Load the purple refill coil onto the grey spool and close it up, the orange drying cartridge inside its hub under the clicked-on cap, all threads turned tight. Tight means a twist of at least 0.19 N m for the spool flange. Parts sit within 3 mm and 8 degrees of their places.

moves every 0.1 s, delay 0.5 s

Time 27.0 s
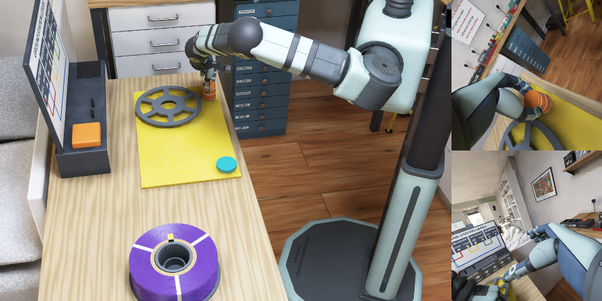C541 R516669629425528440434479572081t513490603i518589604m503590605r489590602e630657674 L491727590501600499483499402034t513486605i520439605m505439605r492466550e514643513

L496475453500495500500
L495488446500494500500e506491455
L494497443500494500500
L494499442500495500500
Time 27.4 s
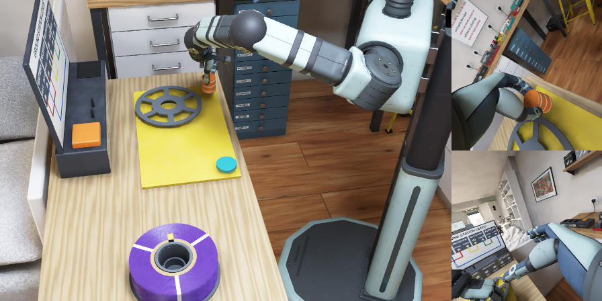C541 R516669629425528440434479572081t513490603i518589604m503590605r489590602e630657674 L491720589501600499483499401034t513486605i520439605m505439605r492465548e516638510

L494499443500495500500
L495499444499494500500
L495500443499494499500
L495500443500494499500
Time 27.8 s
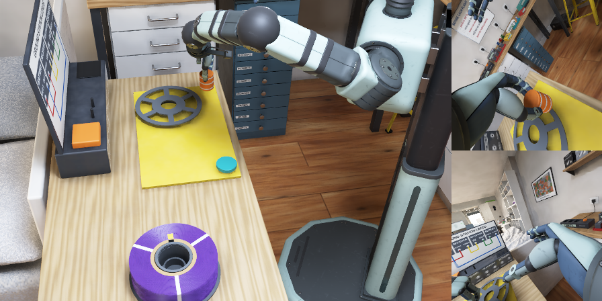C541 R516669628425528440434478572081t513490603i518589604m503590605r489590602e630657674 L490706571502600500490500401034t513486605i520439605m505439605r492464547e519629493

L494500442500494500500e518508463
L494500443499494500500e519508466
L494500443499494500500e519508470
L495499444500494500500
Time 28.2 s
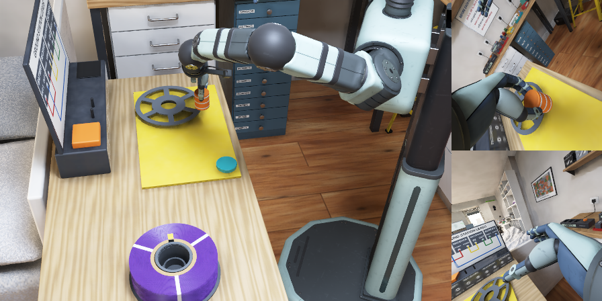C541 R516669628425528440434479572081t513490603i518589604m503590605r489590602e630657674 L487706548501600500498500400034t513486605i520439605m505439605r492464547e525628474

L495500444500494500500
L495501444499495500500
L494501443499495500500
L494501444499494500500
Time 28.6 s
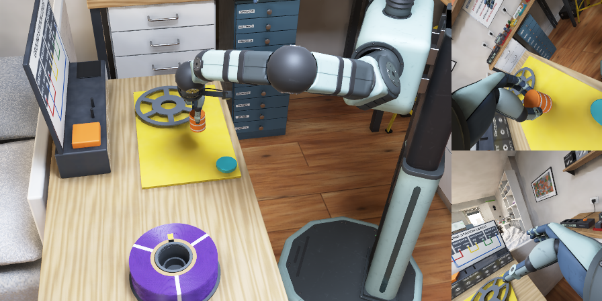C541 R516669628425528440434479572081t513490603i518589604m503590605r489590602e630657674 L485707524502600500506500400034t513486605i520439605m505439605r492464547e533631458

L495502444499494500500
L495502444499494500500
L495502444500494500500
L495502444500494500500
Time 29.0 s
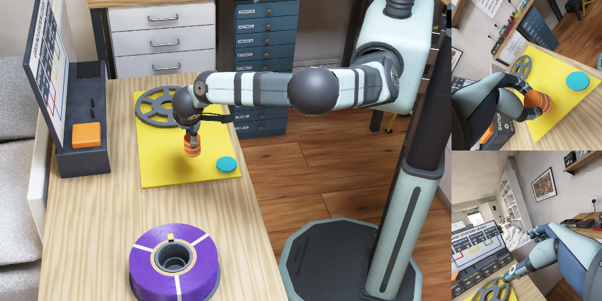C541 R516669628425528440434478572081t513490603i518589604m503590605r489590602e630657674 L483707501502600501515501401034t513486605i520439605m505439605r492464547e542634447

L495503444499494500500
L495503444499494500500
L495504444499494500500
L495504445499494500500
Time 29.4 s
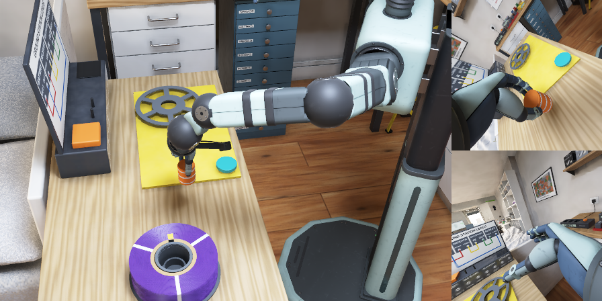C541 R516669628425528440434478572081t513490603i518589604m503590605r489590602e630657674 L480708478502600501523501403034t513486605i520439605m505439605r492464547e547636442

L496503451500495500500
L496503458500496500500
L498502470499497500500
L499500481499498500500
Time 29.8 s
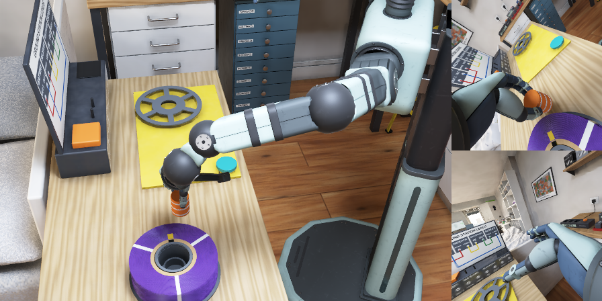C541 R516669628425528440434478572081t513490603i518589604m503590605r489590602e630657674 L478710455502600502532502405034t513486605i520439605m505439605r492464547e547638442

L500498492
hold
L502499501
hold
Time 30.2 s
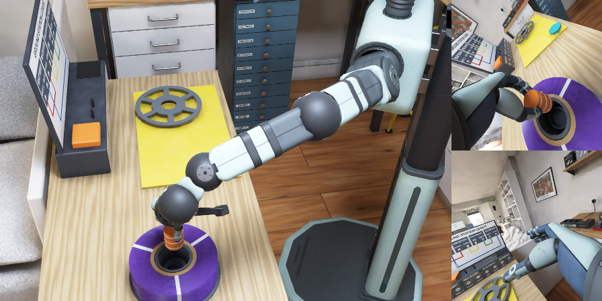C541 R516669628425528440434478572081t513490603i518589604m503590605r489590602e630657674 L475712434502600503539502408034t513486605i520439605m505439605r492464547e542645443

hold
hold
L501498502
hold
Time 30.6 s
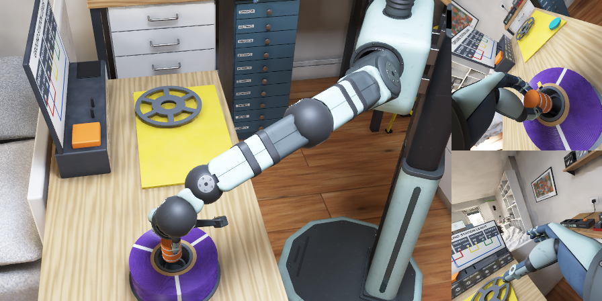C541 R516669628425528440434478572081t513490603i518589604m503590605r489590602e630657674 L475712428502600502541501409034t513486605i520439605m505439605r492464547e540648443

L502498502
hold
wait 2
L503501502499500501500
L504504503
